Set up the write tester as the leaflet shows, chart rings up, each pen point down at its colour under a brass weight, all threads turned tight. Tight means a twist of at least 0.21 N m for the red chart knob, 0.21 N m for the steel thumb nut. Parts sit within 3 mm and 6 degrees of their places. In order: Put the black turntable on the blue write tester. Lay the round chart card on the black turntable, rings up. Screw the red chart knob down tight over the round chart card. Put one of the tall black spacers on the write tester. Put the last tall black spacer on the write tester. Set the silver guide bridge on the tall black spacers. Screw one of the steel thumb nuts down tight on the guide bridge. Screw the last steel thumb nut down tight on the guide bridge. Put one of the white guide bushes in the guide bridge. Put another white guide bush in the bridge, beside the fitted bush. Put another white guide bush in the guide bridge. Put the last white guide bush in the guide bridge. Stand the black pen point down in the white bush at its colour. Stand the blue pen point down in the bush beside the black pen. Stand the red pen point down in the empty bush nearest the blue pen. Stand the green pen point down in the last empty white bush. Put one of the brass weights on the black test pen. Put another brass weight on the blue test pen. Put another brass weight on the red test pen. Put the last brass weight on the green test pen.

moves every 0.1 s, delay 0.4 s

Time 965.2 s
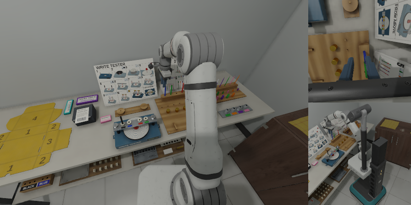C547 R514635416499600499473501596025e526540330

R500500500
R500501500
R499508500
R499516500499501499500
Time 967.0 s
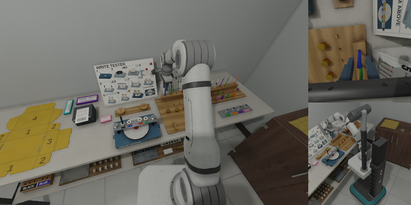C547 R517648419500600499474501596018e526546337

R500500500500500500497
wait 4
R500490500
R500479500
R499465498
R497458494
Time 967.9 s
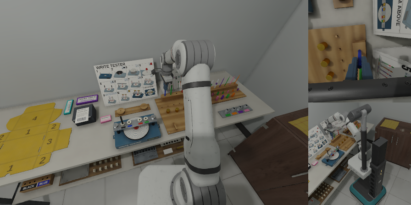C547 R517648419500600498474502596008e526546337

R488459484
R478467472
R469479461
R465487454
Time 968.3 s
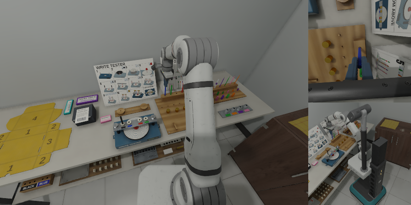C547 R516635418500600499474501596008e526541332

R463491451500500500500
R462491450
R462492450
R462492451
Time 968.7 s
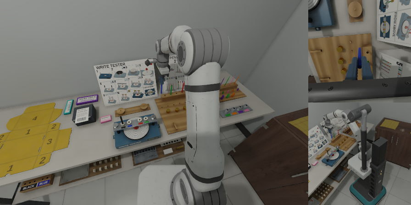C547 R504625403501600499474501596008e523532319

R462492451
R462491451
R462491451
R462491451
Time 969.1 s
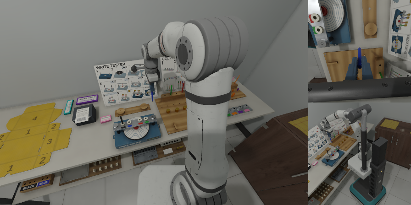C547 R489622383501600499474501596008e520525303

R463491452500500501500
R466492456
R474494466
R482496478
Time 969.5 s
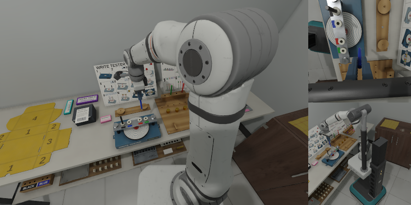C547 R473618362501600499474501596008e519521290

R491498489
hold
hold
hold
